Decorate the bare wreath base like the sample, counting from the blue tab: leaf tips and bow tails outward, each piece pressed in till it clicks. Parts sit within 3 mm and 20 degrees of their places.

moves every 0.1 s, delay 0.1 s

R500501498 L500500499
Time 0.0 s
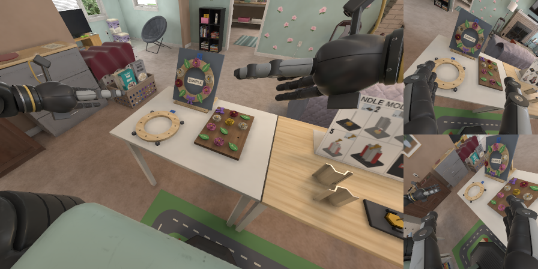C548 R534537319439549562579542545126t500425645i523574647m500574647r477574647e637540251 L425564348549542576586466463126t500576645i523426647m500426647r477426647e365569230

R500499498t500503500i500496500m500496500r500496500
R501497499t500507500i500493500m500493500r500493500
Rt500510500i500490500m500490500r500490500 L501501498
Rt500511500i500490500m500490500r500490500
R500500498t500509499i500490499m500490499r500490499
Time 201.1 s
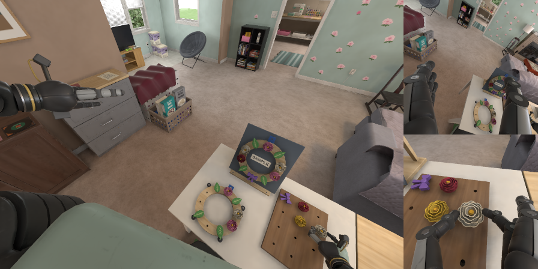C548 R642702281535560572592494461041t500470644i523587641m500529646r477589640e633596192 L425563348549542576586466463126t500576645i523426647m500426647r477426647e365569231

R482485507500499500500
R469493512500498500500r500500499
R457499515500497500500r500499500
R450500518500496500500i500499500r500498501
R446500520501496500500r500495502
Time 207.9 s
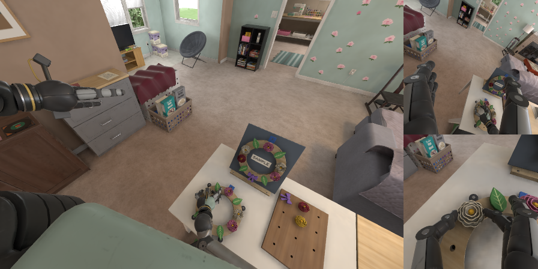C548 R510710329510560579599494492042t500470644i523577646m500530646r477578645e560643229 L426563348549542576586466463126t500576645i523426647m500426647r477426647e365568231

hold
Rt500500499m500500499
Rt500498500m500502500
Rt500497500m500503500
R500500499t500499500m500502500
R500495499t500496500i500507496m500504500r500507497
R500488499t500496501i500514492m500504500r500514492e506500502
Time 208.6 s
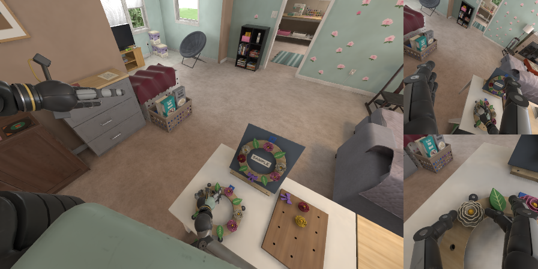C548 R510710329510560579599494492050t500466644i523577646m500534646r477578645e560643229 L425563348549542576586466463126t500576645i523426647m500426647r477426647e365568231

R501479499t500496501i500514492r500514492e509499502
R502474499i500513492r500513491e509499500
R506474498t500498500i500511492r500512491e510500499
R513478497500501500500i500510493r500509493e514500498
R527486495500502500500i500508494r500506495e523499494
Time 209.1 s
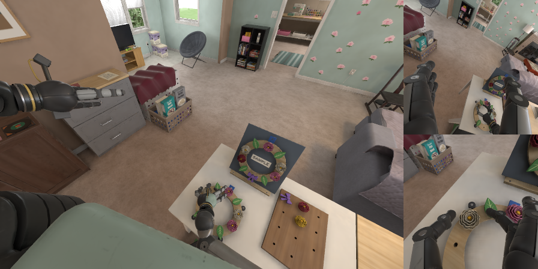C548 R512698329510560579599494492058t500462645i523596634m500537646r477598633e565642229 L425563348549542576586466463126t500576645i523426647m500426647r477426647e366568231

R540495493500502499500r500503497e531497490
R552500491501502499500e539495486
R557501490501503500500e543492483
R559502490500503500500e544489483
R560501490500503499500r500501500e543486482
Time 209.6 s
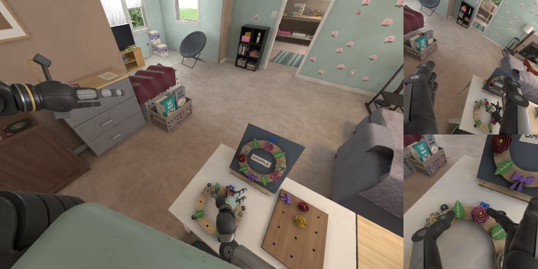C548 R536695325514560579599493487059t500461645i523603629m500537646r477602629e583640223 L425563348549542576586466463126t500576645i523426647m500426647r477426647e365568231

R559501490500503499500e542484482
R559501489500503499500e541481482
R560501490500503499500e540478482
R559501490500502500500e537476483
R560501489500503500500e536474483
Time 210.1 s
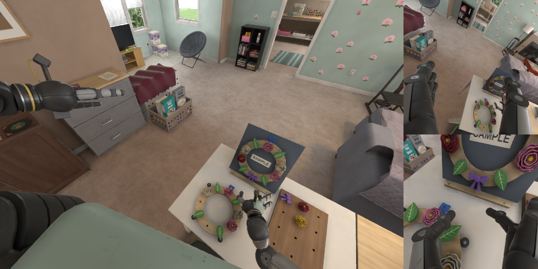C548 R569695320519560577598491482059t500461645i523603629m500537646r477603629e605631213 L425563348549542576586466463126t500576645i523426647m500426647r477426647e365569231

R559501489500503499500e533473485
R560501489500503499500e531472486
R559501490500503499500e528472487
R559501490e525472488
R559501490500502500500e522472489
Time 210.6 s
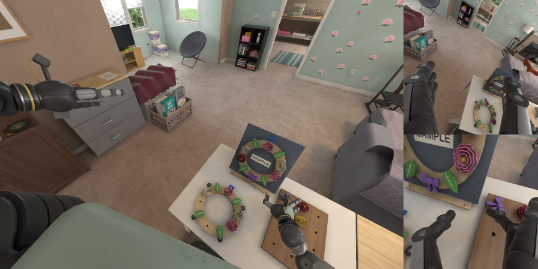C548 R598695316524560576597490477059t500461645i523603629m500537646r477603629e622617206 L425563348549542576586466463126t500576645i523426647m500426647r477426647e365568231

R560501489500503500500e520473491
R557501489500503499500e516476493
R553501490499503499500e513479495
R547501492e511483496
R532503494500501500500e506490498
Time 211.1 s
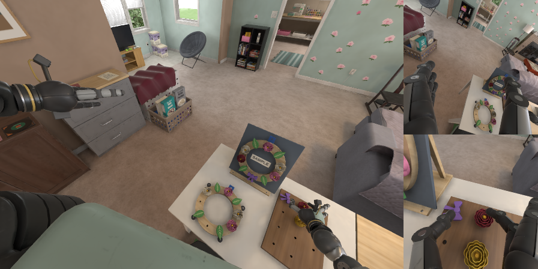C548 R631695310528560575596489472059t500461645i523603629m500537646r477603629e631604201 L425563348549542576586466463126t500576645i523426647m500426647r477426647e365569231

R519505496e503496501
R508508498500501499500
R502510499
R499509499
R500507499
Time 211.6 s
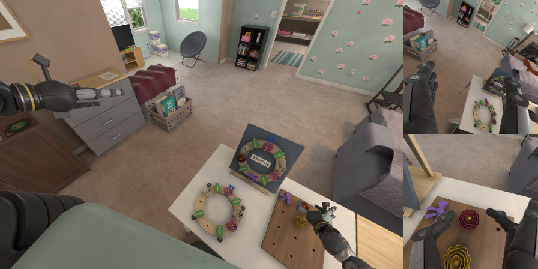C548 R639698309530560575595489471059t500461645i523603629m500537646r477603629e632603202 L425563348549542576586466463126t500576645i523426647m500426647r477426647e365568231

R500506499
hold
hold
R500501499
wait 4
R499501499
hold
hold
hold
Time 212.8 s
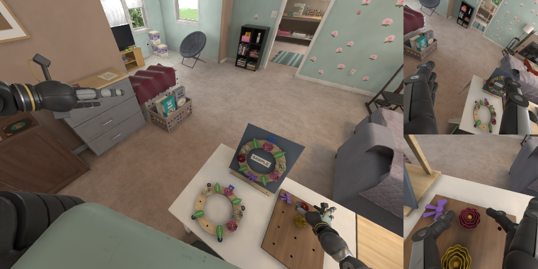C548 R638700309530560574595488471059t500461645i523603629m500537646r477603629e631605202 L425563348549542576586466463126t500576645i523426647m500426647r477426647e365568231

R499509499
R499516498
R499517498500500501500
R500515499
R500511500
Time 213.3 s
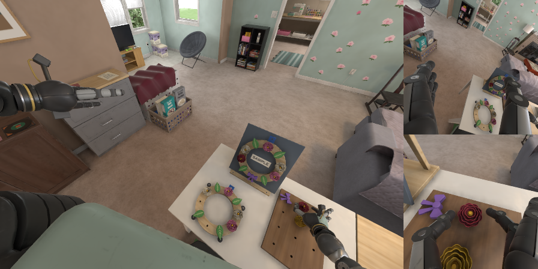C548 R638706309529560574595489471059t500461645i523603629m500537646r477603629e629608203 L425563348549542576586466463126t500576645i523426647m500426647r477426647e365568231

R500507499
R500504499
hold
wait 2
Rt500503500m500497500
Rt500507500m500493500
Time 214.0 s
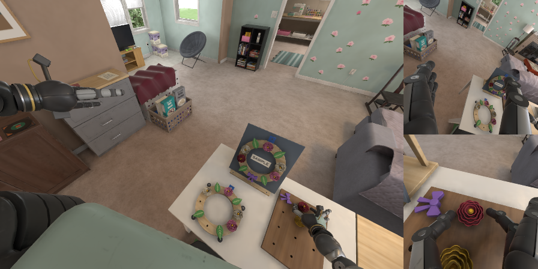C548 R638709309529560574595489471059t500461645i523603629m500537646r477603629e627610204 L425563348549542576586466463126t500576645i523426647m500426647r477426647e365568231

Rt500510500m500490500
Rt500512500m500488500
Rt500504499m500495499
Rt500514496i500498502m500476492r500497502
Rt500526490i500495505m500459481r500494505
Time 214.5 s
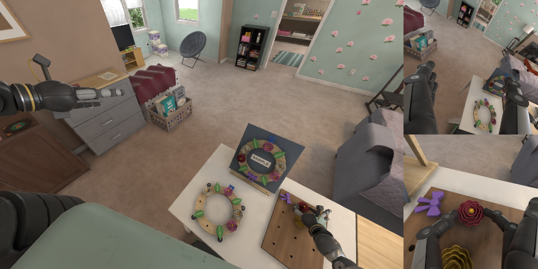C548 R638708309529560574595489471045t500468645i523603629m500530647r477603629e627610204 L425563348549542576586466463126t500576645i523426647m500426647r477426647e365568231

Rt500532487i500492506m500453475r500494505
Rt500532487i500493506m500454476r500494505
Rt500533487i500494505m500452475r500494505
R500497499i500493505r500493505
R500491499i500494504r500493505
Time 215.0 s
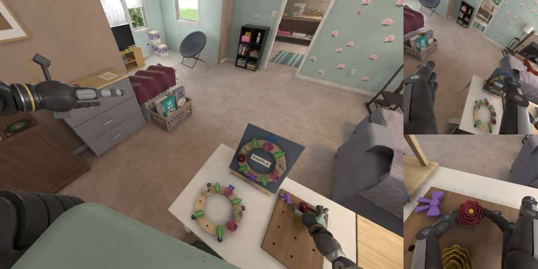C548 R638708309529560574595489471041t500470644i523594637m500529646r477594636e627610204 L425563348549542576586466463126t500576645i523426647m500426647r477426647e365568231

R500484499
R500478499i500496502r500495503
R497476500i500496502r500497502
R492478499500499500500i500495503
R482485500500497500500i500495503r500498501
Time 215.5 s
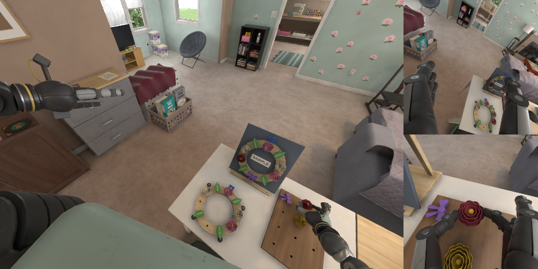C548 R637698309529560574595489471041t500470644i523586642m500529646r477587641e631604201 L425563348549542576586466463126t500576645i523426647m500426647r477426647e365568231

R468493501501496500500r500499500e501498500
R456498502501494500500
R448500503500493500500i500499500r500498501
R444501502500493500500r500496502
R443501502500492500500
